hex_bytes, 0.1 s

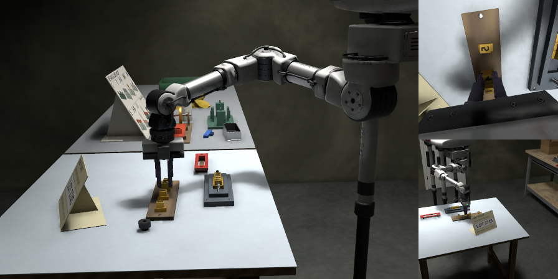R -136 458 1349, -1 100 0, 99 1 12, 19. Base. Camera 506, -1 24 97, 100 3 0

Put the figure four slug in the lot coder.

7FB84F7807FF7FF80EFF9800800800
